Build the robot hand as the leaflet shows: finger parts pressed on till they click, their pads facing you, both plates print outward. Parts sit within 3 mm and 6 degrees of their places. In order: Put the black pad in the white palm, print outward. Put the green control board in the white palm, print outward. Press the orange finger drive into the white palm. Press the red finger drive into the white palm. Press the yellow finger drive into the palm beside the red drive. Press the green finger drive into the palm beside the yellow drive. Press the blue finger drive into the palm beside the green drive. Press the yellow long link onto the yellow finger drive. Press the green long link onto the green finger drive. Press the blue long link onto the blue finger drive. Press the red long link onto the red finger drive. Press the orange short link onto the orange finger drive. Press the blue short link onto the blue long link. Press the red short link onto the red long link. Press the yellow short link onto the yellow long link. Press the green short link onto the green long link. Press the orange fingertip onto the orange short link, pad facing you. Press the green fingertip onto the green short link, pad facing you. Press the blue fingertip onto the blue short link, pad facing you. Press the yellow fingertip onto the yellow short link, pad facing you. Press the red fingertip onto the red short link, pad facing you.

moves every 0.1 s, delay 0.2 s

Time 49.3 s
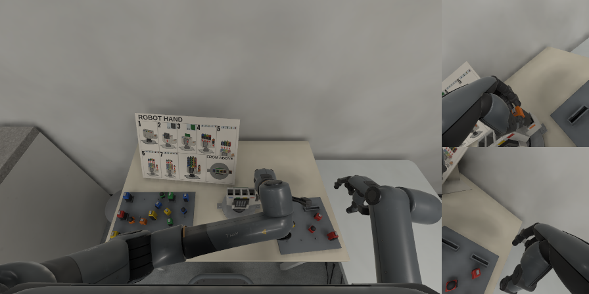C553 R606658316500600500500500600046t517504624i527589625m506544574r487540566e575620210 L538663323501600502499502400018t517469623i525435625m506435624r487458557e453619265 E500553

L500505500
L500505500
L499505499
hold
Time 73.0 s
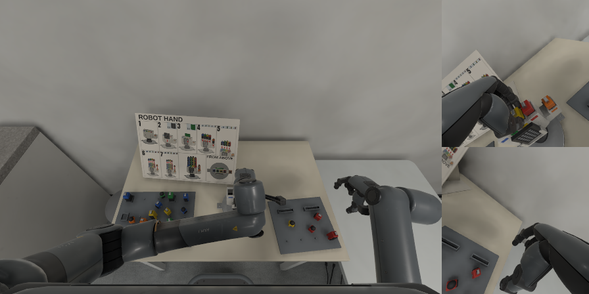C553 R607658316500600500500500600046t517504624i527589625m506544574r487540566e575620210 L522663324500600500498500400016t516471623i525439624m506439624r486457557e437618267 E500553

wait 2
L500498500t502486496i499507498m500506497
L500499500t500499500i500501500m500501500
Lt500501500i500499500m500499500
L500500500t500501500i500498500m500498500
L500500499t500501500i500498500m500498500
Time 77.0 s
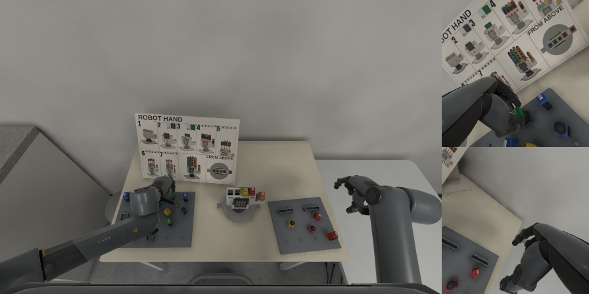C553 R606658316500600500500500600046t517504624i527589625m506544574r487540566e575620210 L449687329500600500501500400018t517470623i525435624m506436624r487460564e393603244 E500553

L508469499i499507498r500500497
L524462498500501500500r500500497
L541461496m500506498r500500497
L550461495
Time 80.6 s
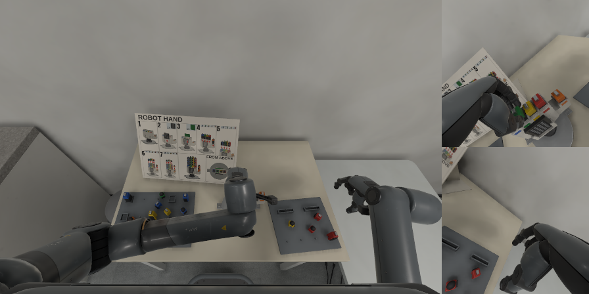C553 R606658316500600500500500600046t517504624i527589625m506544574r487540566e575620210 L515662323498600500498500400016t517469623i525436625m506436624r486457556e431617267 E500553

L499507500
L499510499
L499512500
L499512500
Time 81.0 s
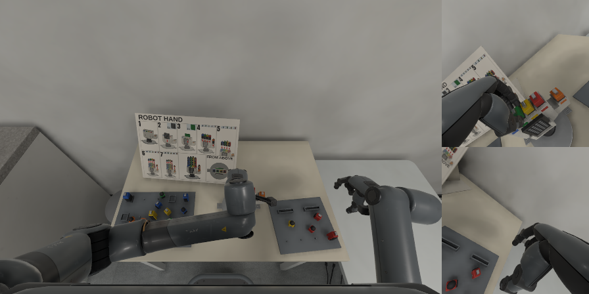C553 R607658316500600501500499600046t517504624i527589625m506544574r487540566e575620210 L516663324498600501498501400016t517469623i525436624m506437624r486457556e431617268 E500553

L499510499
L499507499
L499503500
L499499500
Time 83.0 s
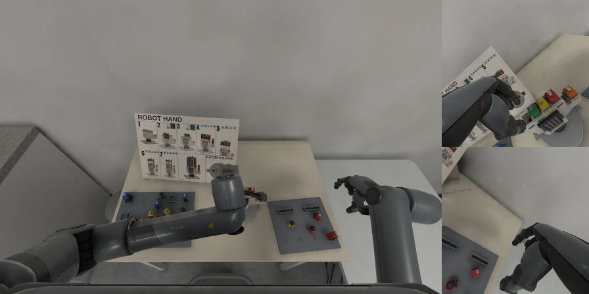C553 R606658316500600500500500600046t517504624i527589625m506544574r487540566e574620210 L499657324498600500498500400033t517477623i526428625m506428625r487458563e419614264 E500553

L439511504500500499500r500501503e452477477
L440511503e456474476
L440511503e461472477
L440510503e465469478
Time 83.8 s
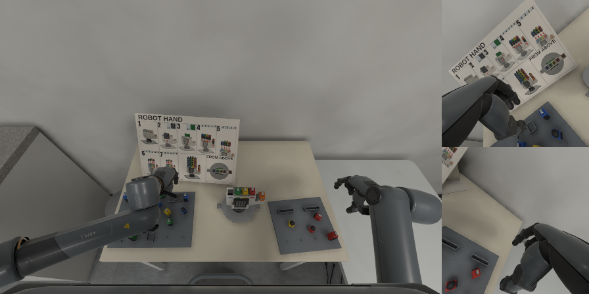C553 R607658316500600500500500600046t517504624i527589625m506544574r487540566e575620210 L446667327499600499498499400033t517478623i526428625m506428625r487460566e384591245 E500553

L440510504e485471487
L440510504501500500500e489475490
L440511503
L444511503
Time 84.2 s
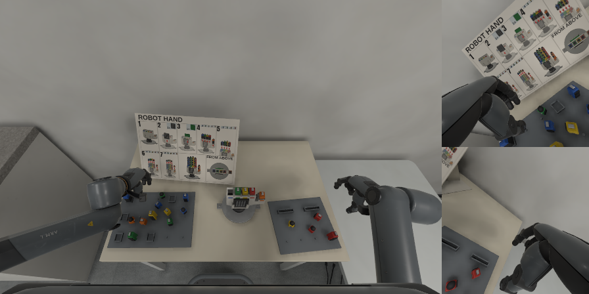C553 R606658316500600500500500600046t517504624i527589625m506544574r487540566e575620210 L419671328500600500497500400033t517478623i526428625m506428625r487460566e377578240 E500553

L459516502
L476520501
L490515500
hold
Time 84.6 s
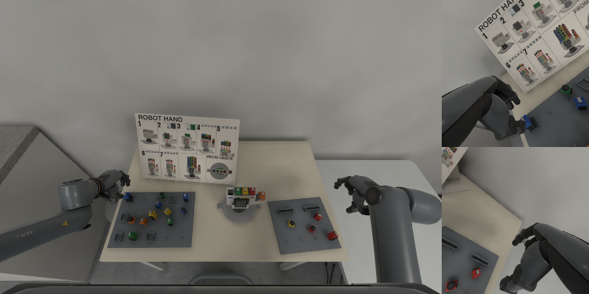C553 R607658316500600500500500600046t517504624i527589625m506544574r487540566e575620210 L404678329500600500497500400033t517478623i526428625m506429625r487460566e377576238 E500553

L501500500500500500500
hold
L500501500
L501508500500497500500
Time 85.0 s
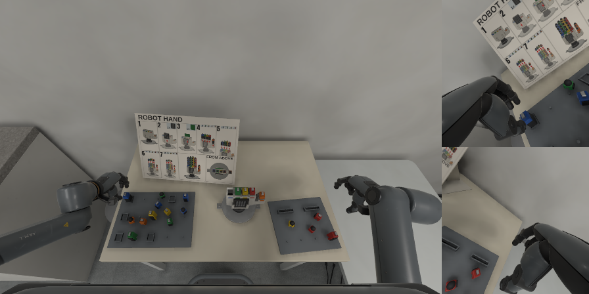C553 R606658316500600500500500600046t517504624i527589625m506544574r487540566e575620210 L404678329500600500497500400033t517478623i526428625m506429625r487460566e377577237 E500553

L502516500500496500500
L502519500500497500500
L501517501t500498500i500504500m500503500
L500510500t500492500i499509500m500509500
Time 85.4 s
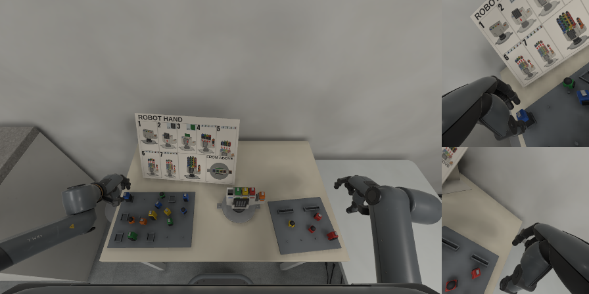C553 R606658316500600500500500600046t517504624i527589625m506544574r487540566e575620210 L404684329500600500501500400033t517478623i526428625m506428625r487460566e379583237 E500553

Lt500491500i499509500m500509500
L500500500t501496499i500503499m500502499
Lt501492498i500504498m500503498r500500498
L500500500t501488497i500505498m500505498r500500497
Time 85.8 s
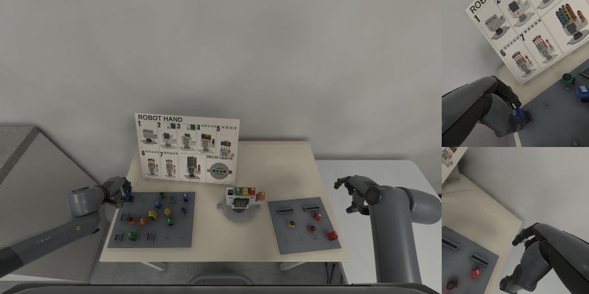C553 R606658316500600500500500600046t517504624i527589625m506544574r487540566e575620210 L404687329500600500502500400020t517472624i525436625m506436625r487460566e380586237 E500553

L501497500m500505498
L505484500i500506498m500505498r500500497
L512471500t501489497i499507498m500506498r500500497
L532470498e493484503
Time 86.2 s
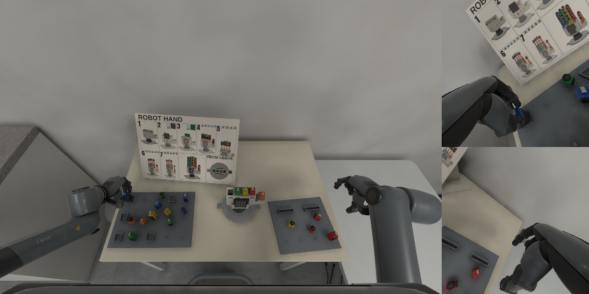C553 R607658316500600500500500600046t517504624i527589625m506544574r487540566e575620209 L405684329500600500502500400018t517470623i525435624m506436624r487460563e380584237 E500553

L552475496500501500500r500500497e499497506
L562478496e504508507
L564479496e508516510
L563479497500501500500r500499498e510520512
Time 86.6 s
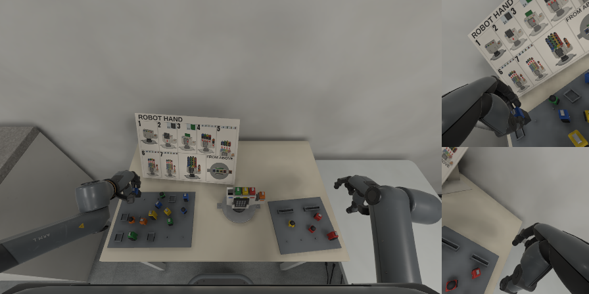C553 R607658316500600500500500600046t517504624i527589625m506544574r487540566e575620210 L424673328500600500501500400017t517470623i525436624m506436624r487460559e379582239 E500553

L563479497e514524515
L563478496e519528517
L563478496500501500500r500499499e523530520
L563479496e528531523
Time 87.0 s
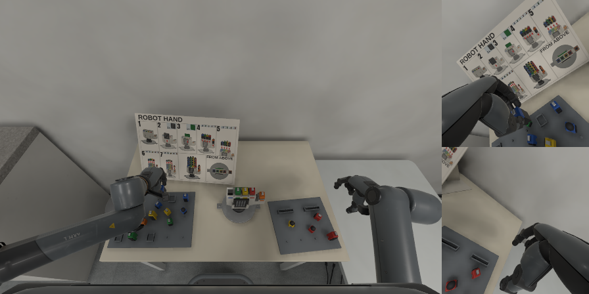C553 R607658316500600500500500600046t517504624i527589625m506544574r487540566e575620210 L452663326500600501500501400017t517470623i525436624m506436624r487459558e385593245 E500553

L563479496500501500500e533530525
L563479497e538528527
L563480496500501500500e543526529
L563484496e547523528
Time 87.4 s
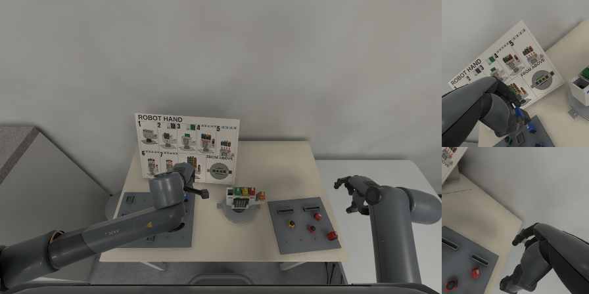C553 R606658316500600500500500600046t517504624i527589625m506544574r487540566e575620210 L483653324500600501499501400017t517470623i525436624m506436624r487458557e400606256 E500553

L560490496501501500500e549518525
L549499497
L534508498500501499500
L517507498
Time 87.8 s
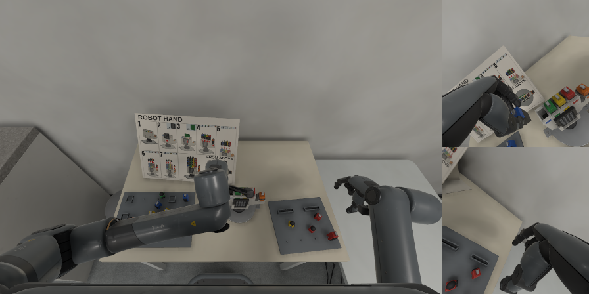C553 R606658316500600500500500600046t517504624i527589625m506544574r487540566e574620209 L506651323500600502498501400017t517470623i525436624m506436624r487458557e419614266 E500553

hold
L499500500
hold
hold
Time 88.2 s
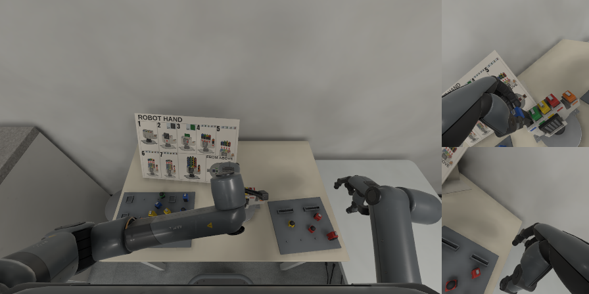C553 R607658316500600500500500600046t517504624i527589625m506544574r487540566e575620210 L509652323500600501498501400017t517470623i525436624m506436624r487458557e424615267 E500553

hold
L501502500498503502500
L501504500497505504500
L501504500498504503500
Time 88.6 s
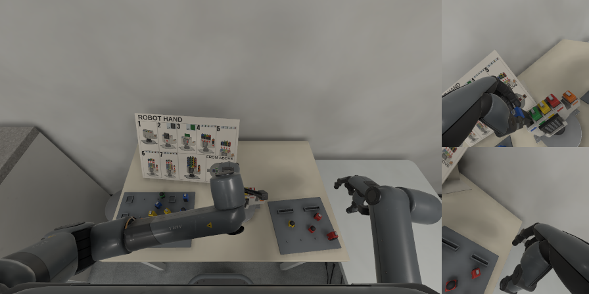C553 R606658316500600500500500600046t517504624i527589625m506544574r487540566e575620210 L509653323499600499495499400017t517470623i525436624m506436624r487458557e423615268 E500553

L500505500
L500505500
L500504500
L500504500
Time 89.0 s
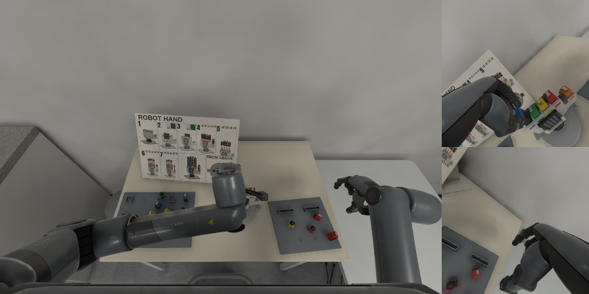C553 R606658316500600500500500600046t517504624i527589625m506544574r487540566e575620210 L509655323497600498493498400017t517470623i525436624m506436624r487458557e424614268 E500553

L499505500
L499504500
hold
L500500500
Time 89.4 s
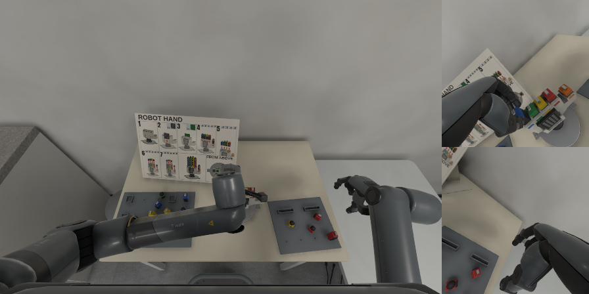C553 R606658316500600500500500600046t517504624i527589625m506544574r487540566e575620210 L509656323497600498493498400017t517470623i525436624m506436624r487458557e424615268 E500553

hold
L500501500t500486496i499508499m500507498r500499500
L500505500t501477492i499512497m500511496
L500511500t502474490i499514496m500512495
L499513500t502476492
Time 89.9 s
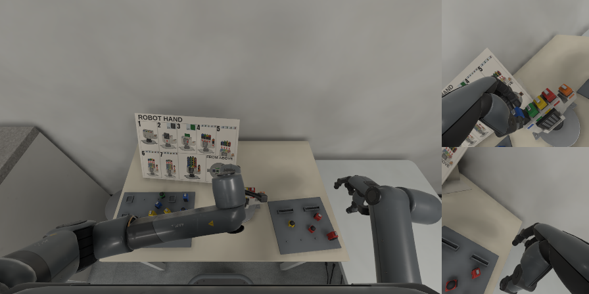C553 R606658316500600500500500600046t517504624i527589625m506544574r487540566e575620210 L509657323497600498493498400017t516469623i525436625m506436625r486457557e424615268 E500553

L499513500t502482494i499511497m500510496r500500499
L499511500e499499501
L500508500t502480493
L500507500i499511496
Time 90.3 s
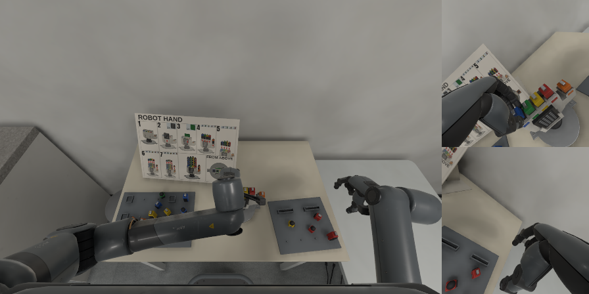C553 R606658316500600500500500600046t517504624i527589625m506544574r487540566e575620210 L509662323497600498493498400016t516469623i525436625m506437625r486457556e424615267 E500553

L499510500t502477492i499512496m500511496
L499512500t503474490i499514495m500512495
L499514500t503473490
Lm500512494
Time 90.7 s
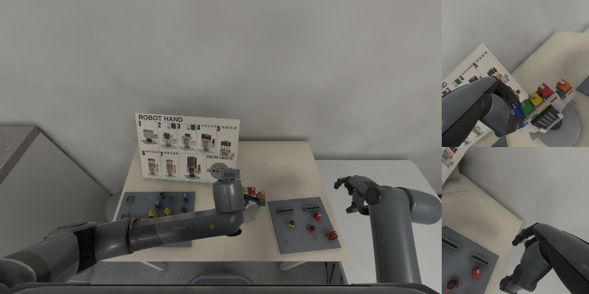C553 R607658316500600501500499600046t517504624i527589625m506544574r487540566e575620211 L510663324497600500493499400016t516470623i525437624m506438624r486457556e424615268 E500553

Lt504473490m500512495
L499509500
L499505499
L499501499
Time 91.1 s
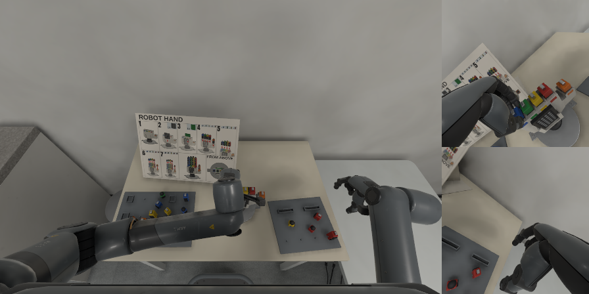C553 R607658316500600501500499600046t517504624i527589625m506544574r487540566e575620210 L510663324497600499493499400016t516470623i525437624m506438624r486457556e424615268 E500553

L499498500
hold
hold
Lt502479493i499511497m500510496
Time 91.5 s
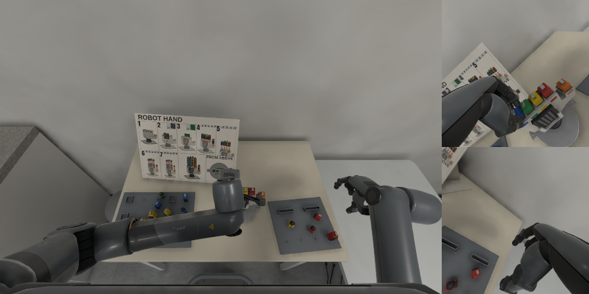C553 R606658316500600500500500600046t517504624i527589625m506544574r487540566e574620210 L509662323497600498493498400016t517469623i525437624m506437624r486457556e424615267 E500553

Lt501493498i500504499m500503499
L500500500t500501500i500499500m500499500
Lt500501500
Lt500501500i500498500m500498500
L499497499t500502500i500498500m500498500
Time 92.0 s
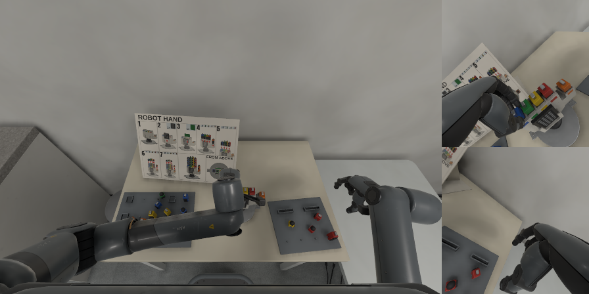C553 R606658316500600500500500600046t517504624i527589625m506544574r487540566e575620210 L509662323497600498493498400020t517472623i525435625m506436625r486457556e424615267 E500553

L493487499t500505500i501494500m500494500r500501502
L484480497500499500500t500506500i501494500m500494500r500501505
L465491494500498499500r500501506e469492488
L447507491500498499500r500501505e453487477
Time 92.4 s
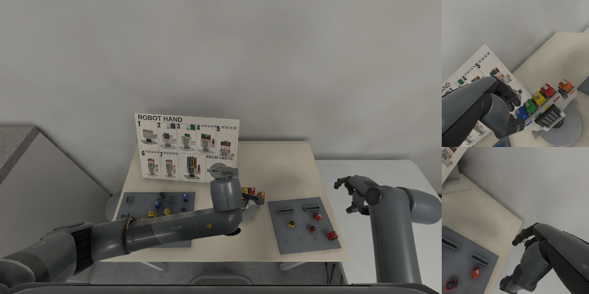C553 R606658316500600500500500600046t517504624i527589625m506544574r487540566e574620209 L504657322497600499494498400031t517477623i526429625m506430625r487458559e421614266 E500553

L438515490500498499500r500501505e449482470
L437516489500498499500r500501504e451477467
L438516489500498500500i500501500r500501503e455472467
L439516490500498500500e459468468
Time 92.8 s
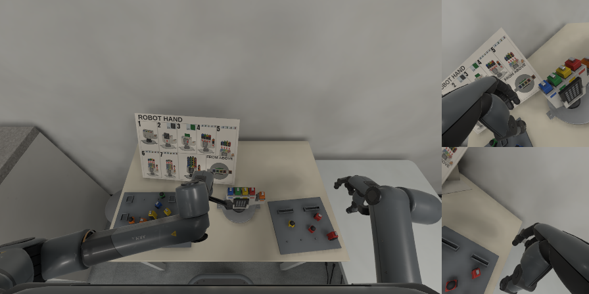C553 R607658316500600500500500600046t517504624i527589625m506544574r487540566e575620210 L478663317499600499496499400033t517478623i526428625m506429625r487459565e400607254 E500553

L439516490501497499500r500500501e464465469
L438516489e468462471
L438516489500498500500e474462475
L441517490500497500500e481467478
